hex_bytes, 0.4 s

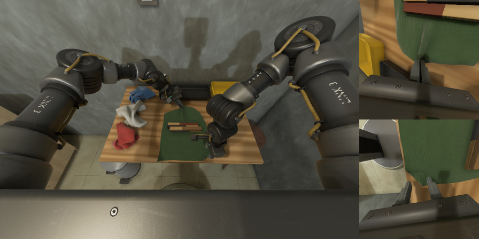R 140 559 207, 0 100 0, -14 0 99, 40. L 7 556 495, 53 85 -1, -85 53 2, 2. Base. Head 0 55. Camera 601, 0 82 57, 100 0 0

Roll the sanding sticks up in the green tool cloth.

83387F76F7FF7FC99DA2E800800800800800800F83800800800800800
